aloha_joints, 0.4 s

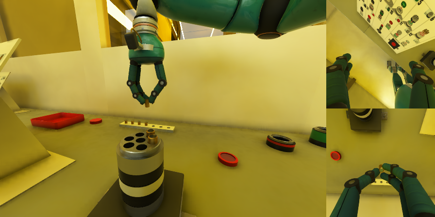R joints 101 54 -64 100 97 -98 14, 478 -120 155, 0 0 -100, 57 82 0, 2, tips 0 -10 146, 12 12 148, -12 6 146. L joints 115 105 -60 124 -65 100 -41, 361 329 307, 24 0 -97, 0 -100 0, 126, tips 0 75 145, 12 -74 147, -12 -74 147. Torso joints 448. Base. Camera 190 -38 192, 89 -39 -22, -40 -91 0
[2.000, 1.837, -1.042, 2.157, -1.133, 1.748, -0.708, 1.00, 0.000, 0.075, 0.145, 0.012, -0.074, 0.147, -0.012, -0.074, 0.147, 1.770, 0.950, -1.116, 1.748, 1.692, -1.719, 0.238, 0.01, 0.000, -0.010, 0.146, 0.012, 0.012, 0.148, -0.012, 0.006, 0.146, 0.448, 0.000, 0.000, 0.000]

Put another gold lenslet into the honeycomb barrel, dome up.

[2.001, 1.837, -1.042, 2.157, -1.133, 1.749, -0.708, 1.00, 0.000, 0.075, 0.145, 0.012, -0.074, 0.147, -0.012, -0.074, 0.147, 1.782, 0.935, -1.055, 1.917, 1.744, -1.756, -0.112, 0.00, 0.000, -0.005, 0.144, 0.012, 0.006, 0.145, -0.012, 0.006, 0.146, 0.448, 0.000, 0.000, 0.000]
